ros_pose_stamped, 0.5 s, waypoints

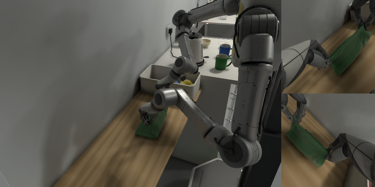R 454 27 108, -3 8 -100, 95 31 0, 0, tips 17 44 135, 26 55 136, 3 50 135, -11 49 131. L 453 230 108, -2 -8 -100, -96 29 0, 0, tips 19 -51 132, 20 -63 136, 5 -57 134, -12 -54 132. Camera 139 1014 818, 35 -77 -54, -92 -38 -6
right_pose: {position: {x: 0.4537, y: 0.0271, z: 0.1083}, orientation: {x: -0.587, y: -0.809, z: -0.025, w: 0.035}}
right_gripper: {position: 0.0000}
right_thumb: {thumb_x: 0.0174, thumb_y: 0.0441, thumb_z: 0.1345}
right_index: {index_x: 0.0258, index_y: 0.0551, index_z: 0.1360}
right_middle: {middle_x: 0.0028, middle_y: 0.0502, middle_z: 0.1347}
right_ring: {ring_x: -0.0113, ring_y: 0.0491, ring_z: 0.1307}
left_pose: {position: {x: 0.4532, y: 0.2297, z: 0.1082}, orientation: {x: 0.594, y: -0.803, z: 0.027, w: 0.035}}
left_gripper: {position: 0.0000}
left_thumb: {thumb_x: 0.0188, thumb_y: -0.0507, thumb_z: 0.1315}
left_index: {index_x: 0.0195, index_y: -0.0630, index_z: 0.1364}
left_middle: {middle_x: 0.0046, middle_y: -0.0569, middle_z: 0.1342}
left_ring: {ring_x: -0.0116, ring_y: -0.0539, ring_z: 0.1317}

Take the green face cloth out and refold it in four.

right_pose: {position: {x: 0.4968, y: 0.0276, z: 0.0759}, orientation: {x: -0.587, y: -0.809, z: -0.025, w: 0.034}}
right_thumb: {thumb_x: 0.0214, thumb_y: 0.0780, thumb_z: 0.1167}
right_index: {index_x: 0.0188, index_y: 0.0327, index_z: 0.1258}
right_middle: {middle_x: 0.0058, middle_y: 0.0408, middle_z: 0.1296}
right_ring: {ring_x: -0.0112, ring_y: 0.0511, ring_z: 0.1315}
left_pose: {position: {x: 0.4967, y: 0.2311, z: 0.0760}, orientation: {x: 0.595, y: -0.803, z: 0.027, w: 0.034}}
left_thumb: {thumb_x: 0.0209, thumb_y: -0.0743, thumb_z: 0.1192}
left_index: {index_x: 0.0211, index_y: -0.0404, index_z: 0.1268}
left_middle: {middle_x: 0.0056, middle_y: -0.0496, middle_z: 0.1301}
